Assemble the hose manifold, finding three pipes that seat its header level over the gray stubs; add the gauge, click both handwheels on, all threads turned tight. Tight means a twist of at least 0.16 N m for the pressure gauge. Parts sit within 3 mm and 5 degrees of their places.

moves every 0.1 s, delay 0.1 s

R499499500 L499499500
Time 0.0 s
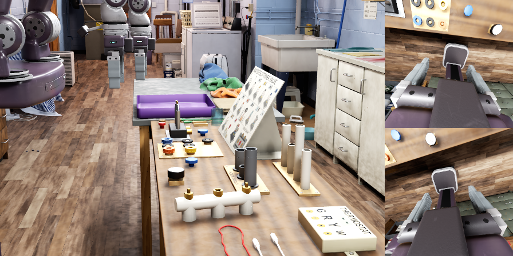C512 R450550614500600500502500400094e406441600 L460555684499600500501500400094e415445686

B503500497
B512500490
B525499480
B538498471
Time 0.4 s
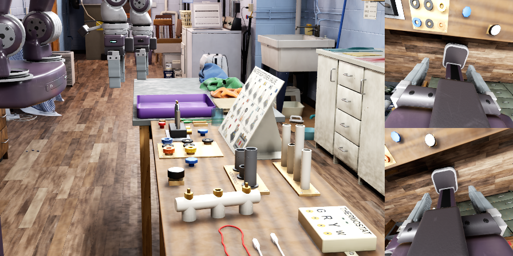C512 R451550612501600500500500400094e407441600 L462555683500600500499500400094e417445686

B548498462
B556498456
B561497451
B563496450
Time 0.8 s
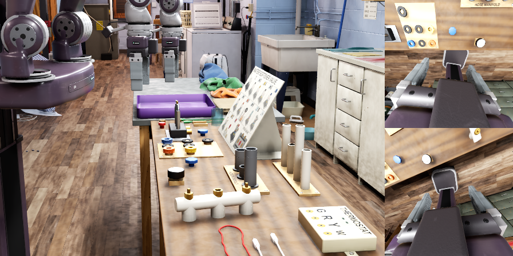C512 R470550602500600500488500401094e422441595 L489555670499600500488500401094e441445680

B563496449
B560496452
B554497456
B546498463
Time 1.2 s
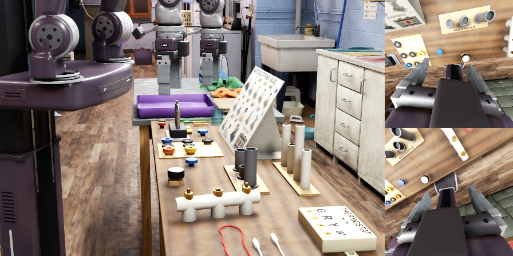C512 R491550584500600500473500404094e444441583 L521555648499600500472500404094e478445663

B536499471
B524499481
B512499491
hold
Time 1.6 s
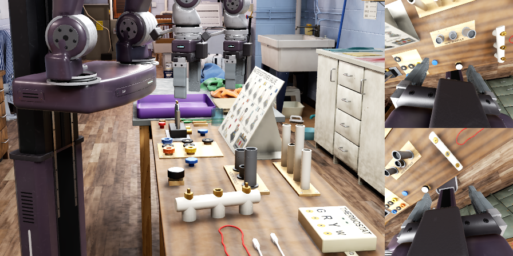C512 R498550576500600500467500406094e450441579 L532555639499600500466500406094e489445657

hold
hold
hold
hold
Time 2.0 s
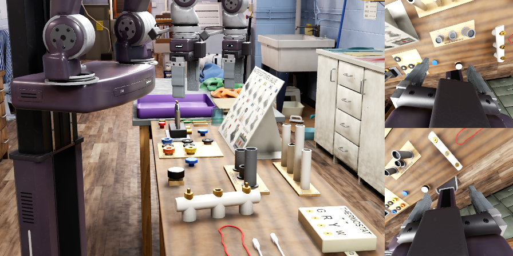C512 R498550576500600500467500406094e452441578 L531555639499600500466500406094e490445656

hold
hold
hold
R490499493 L507503499500498500496
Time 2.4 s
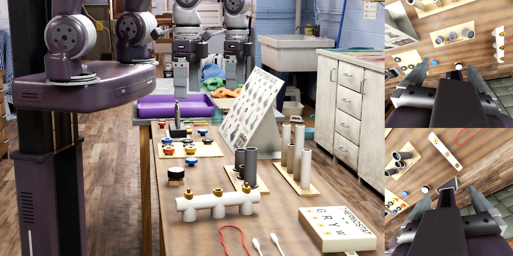C512 R498550576500600500467500406094e452441578 L531555639499600500466500406094e490445656

R481498484 L518507496500495500487
R470498473 L529512493500492500500
R462498466 L537515491500490499491
R457497462 L542517490500488499500
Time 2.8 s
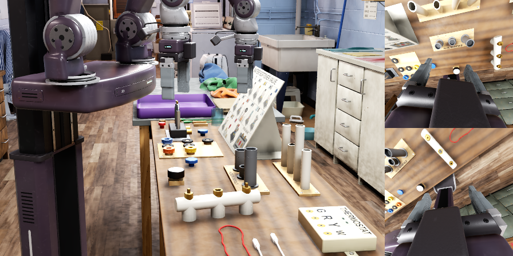C512 R487550566501600501467501406094e443439576 L543560636499600500476500403072e500451653

R456497462 L543517490500488499491
R458497464 L544518491500488499500
R462498468 L543518491499488498493
R468498473 L540516491499489498500
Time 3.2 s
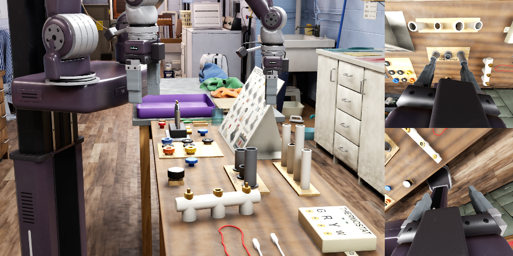C512 R471549551501600501467501406094e433438576 L561568631499600500494500400056e514463649

R473498478 L535514492500490498496
R480498483 L529511494500492499500
R486498489 L523509496500494499500
R492499495 L517506497499496499500
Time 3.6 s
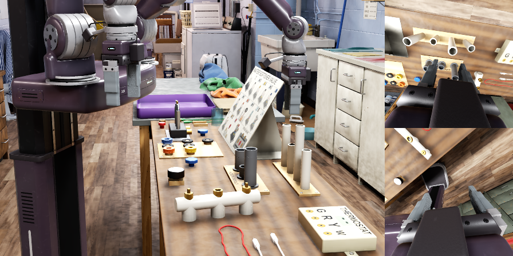C512 R462548544501600501467501406094e431437576 L574573628499600500505501400052e522474647

L511504498499497499500
hold
L501499500500499499497
L499499500500500499497
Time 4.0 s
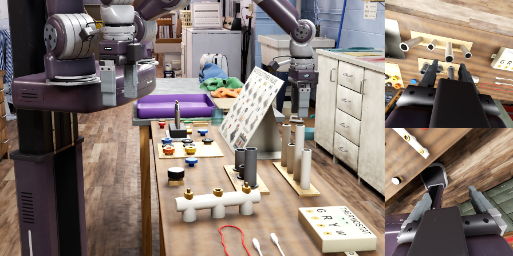C512 R462548544500600500467500406094e431437576 L577574627500600500508500400049e524477646

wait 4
L499499501
hold
R498499500 L499498501
L498498501
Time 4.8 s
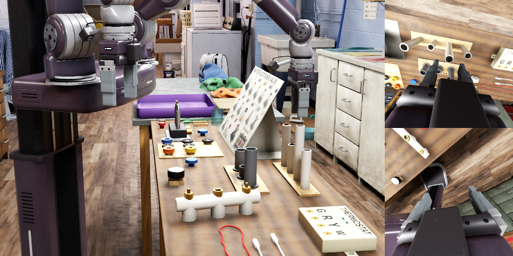C512 R462548544500600500467500406094e431437576 L577574627500600500508500400049e524476646

hold
R499499501 L499499501
hold
L500501501
L500510500
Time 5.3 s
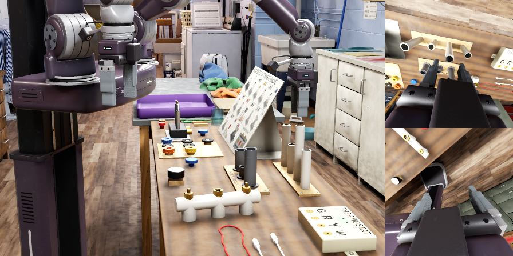C512 R461548544500600500467500406094e431437577 L577574627500600500508500400049e524476647

L501521500501500500493
L501527500
L501527500500500500491
L500521501
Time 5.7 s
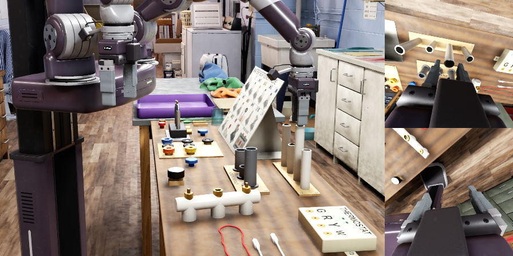C512 R461548544500600500467500406094e431437577 L577582627500600501508501400042e526482645

L499514501
L498507501
hold
hold
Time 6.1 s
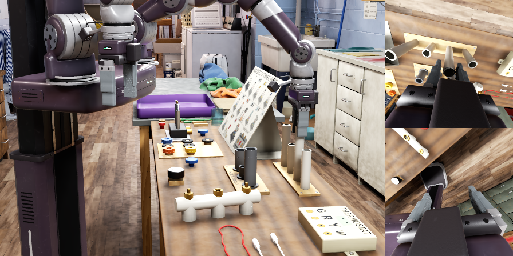C512 R461548544500600500467500406094e431437577 L577589627500600500508500400038e528486645

L500499500500500500462
hold
hold
hold
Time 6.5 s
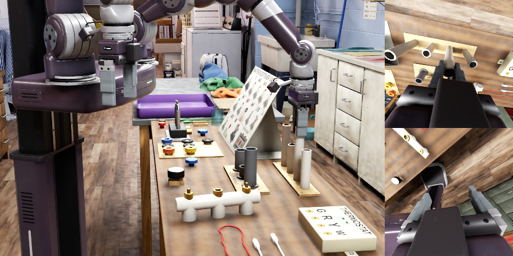C512 R461548544500600500467500406094e431437577 L577589627500600500508500400026e528486645

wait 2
L499489501
L498479501
L493467501
L484464502
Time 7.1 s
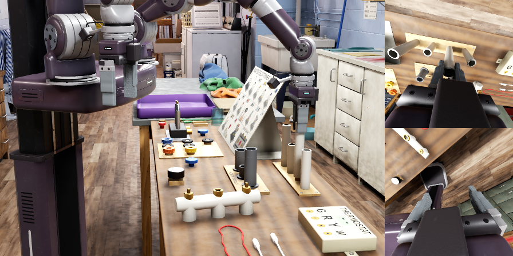C512 R462548544500600500467500406094e431437577 L577585627500600500508500400026e527483645

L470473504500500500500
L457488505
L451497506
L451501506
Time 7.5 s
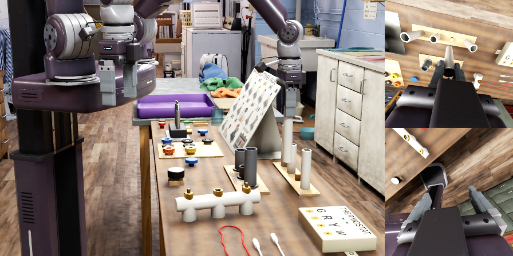C512 R461548544500600500467500406094e431437577 L564575629501600500508500400026e516467647

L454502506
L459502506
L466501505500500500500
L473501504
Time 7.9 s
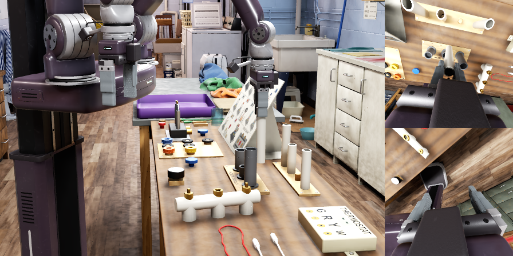C512 R461548544500600500467500406094e431437576 L546575632501600500508500400017e508461648

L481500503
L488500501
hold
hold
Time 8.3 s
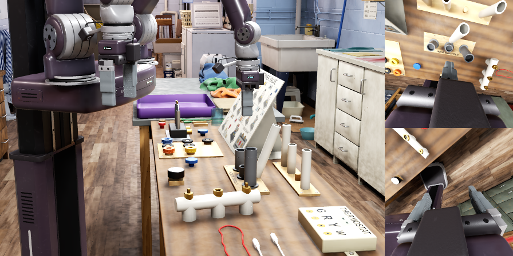C512 R461548544500600500467500406094e431437576 L539576633501600500508500400000e506459648

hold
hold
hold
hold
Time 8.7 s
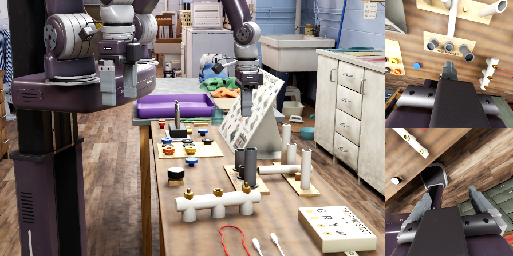C512 R461548544500600500467500406094e431437577 L539576633501600500508500400000e506459648

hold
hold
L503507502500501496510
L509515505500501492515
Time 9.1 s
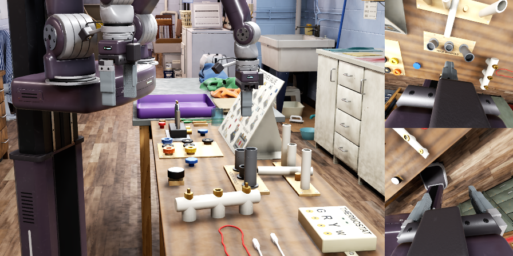C512 R461548544500600500467500406094e431437577 L540576633501600500508500400000e506460648

L515525508501501488500
L519530509501502485511
L519531507500503484500
L518529506500503484500
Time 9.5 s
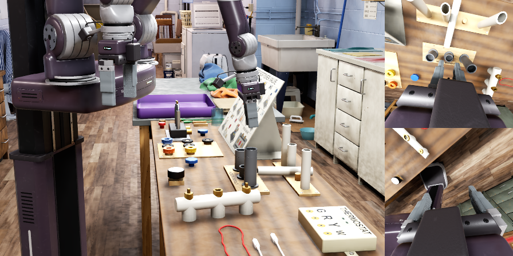C512 R461548544500600500467500406094e431437577 L546585635516599501506500400026e509466647

L516529506501502485508
Re500499500 L514529507501502485500e469551512
Re500498500 L510526507501501486506e477542509
L507521505501501488500e491528503
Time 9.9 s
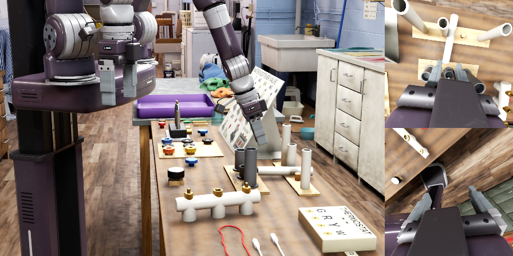C512 R461548544500600500467500406094e431437576 L553598637536593501502500400034e500485651

Re500500500 L505517501501501491500e500518498
L503513500500501493500e504512497
L501509500500501495500e502509498
Le501505499
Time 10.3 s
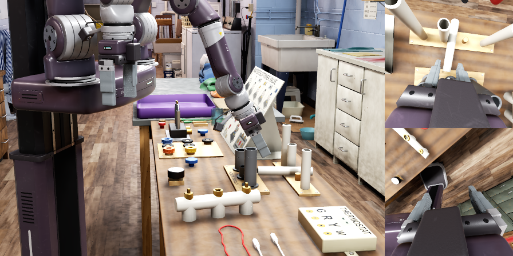C512 R461548544500600500467500406094e431437576 L555607638549587501501500400040e499495651

L499501500500500498503
hold
hold
hold
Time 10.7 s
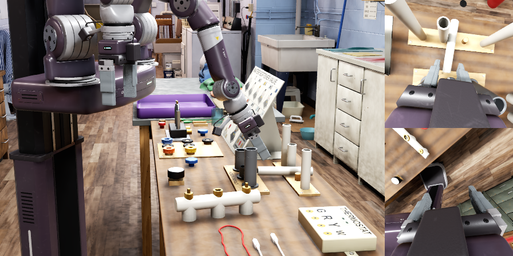C512 R461548544500600500467500406094e431437577 L555608638551586500501500400043e498496651

hold
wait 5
L505508500500500501500
Re500499500 L511516500e516514497
Re500499500 L515522500e518520497
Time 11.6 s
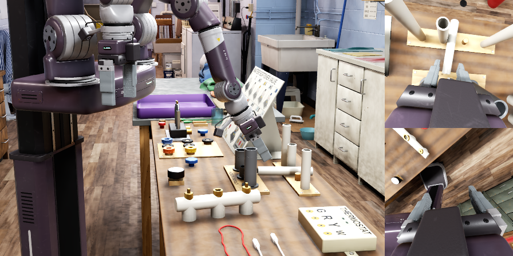C512 R461548544500600500467500406094e431437576 L557610638550587501501500400043e499497651

Re500499500 L515523500e514523499
Re500499500 L512519501e510520500
L508514501
L505510500
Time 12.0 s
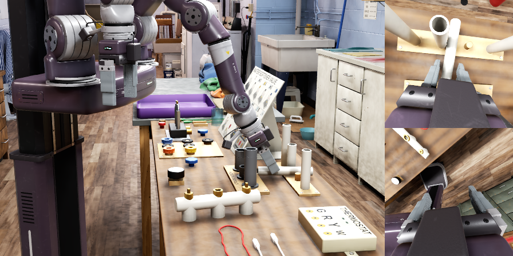C512 R462548543500600500467500406094e431437576 L563619638550587501501500400043e506505649

L503507500
L502503500
hold
hold
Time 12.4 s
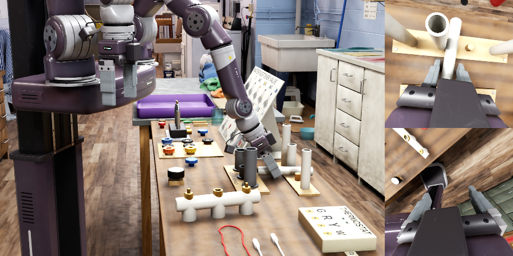C512 R461548544500600500467500406094e431437576 L564622638550587501501500400043e507509649

L499499501500500500460
L499500501500500500460
L499500501500500500466
hold
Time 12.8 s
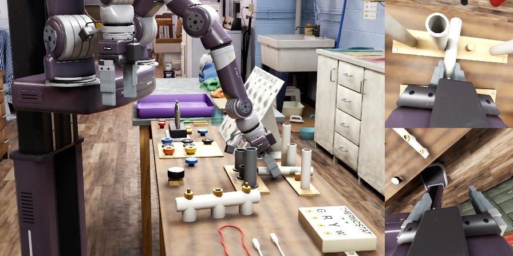C512 R461548544500600500467500406094e431437576 L564622638550587501501500400025e507509649

hold
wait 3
L500489497
L500477494
L500464494
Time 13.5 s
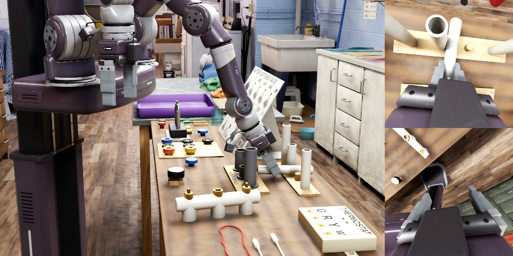C512 R461548544500600500467500406094e431437576 L564619637550587501501500400025e507508649

L500457497
L500453499
L500453499
L500452499
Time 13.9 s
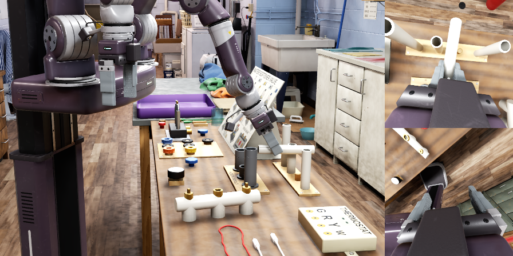C512 R461548544500600500467500406094e431437576 L564599636550587500501500400025e505489649

L500452499
L499453499
L497455497499500500500
L491463493496498501500
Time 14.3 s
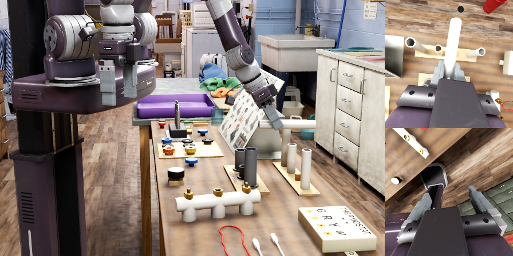C512 R461548544500600500467500406094e431437576 L563580635550587500501500400025e502471650

L484472489492495502500
L481483486488492503500
L480491486485490503500
L479496486485489504500
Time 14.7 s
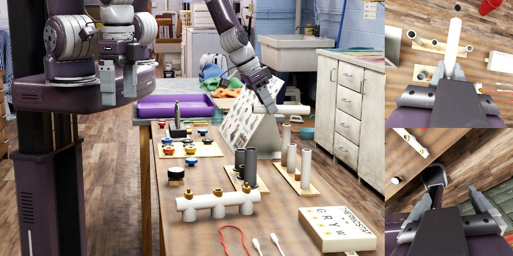C512 R461548544500600500467500406094e431437576 L557573630547588493509487401025e497464651

L479497486484489504500
L479498485484489505500
L479498485485489505500
L478498486485490506500
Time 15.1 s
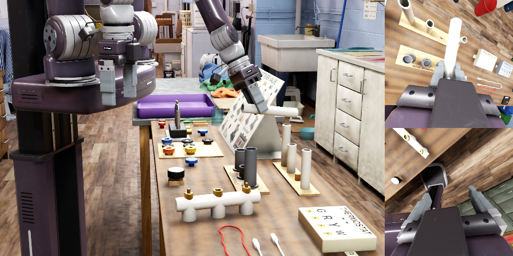C512 R461548544500600500467500406094e431437576 L549572625544588481527467409025e488465654

L478498486485490507500
L479498486485490507500
L479498485485489507500e493497501
Re499500500 L480497485485489507500e498493499
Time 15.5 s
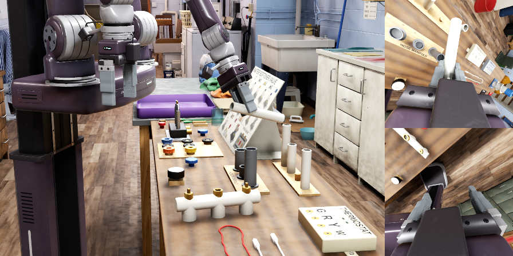C512 R461548544500600500467500406094e431437576 L538571618538586467546452425025e481465656

L480497486486490507500e500493498
Re497503502 L479498486486490508500e500494498
L480496486486490509500e501494497
Re498501501 L479498486486490509500e504495495
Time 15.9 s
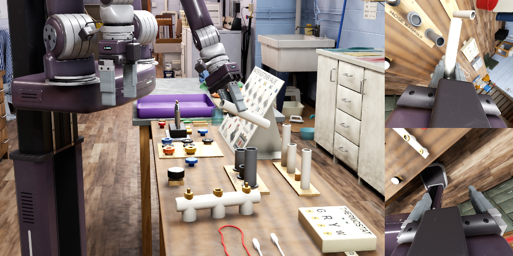C512 R461548544500600500467500406094e431437576 L530570612534583456562445444025e481462655

L479498486486491509500e505495494
Re499502501 L479498486486491510500e506496493
L479497485486491511500e506496493
Re500500500 L478499485486491511500e508499490
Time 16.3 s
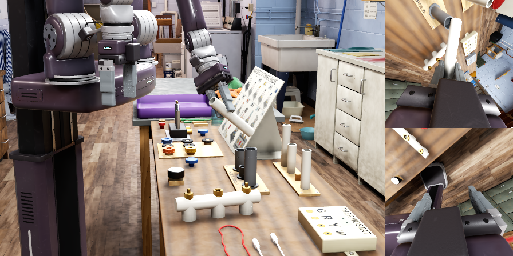C512 R461548544500600500467500406094e431437576 L522569607530579447575445462025e482460654

Re500500500 L479501486487492511500e511501488
L482507488487492511500e515508487
L486513490487492511500e520515485
Re499502501 L490518494487492512500e525523486
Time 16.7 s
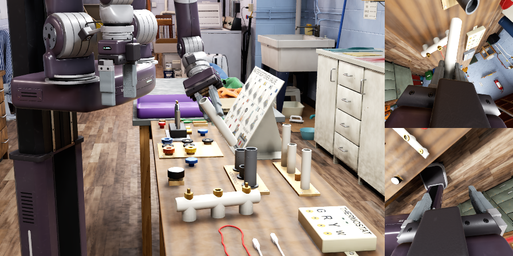C512 R461548544500600500467500406094e431437576 L514572601525572435588455484025e488463647

L495521497487492512500
L498522499487492513500
L499521499488492513500
L498522500488493513500
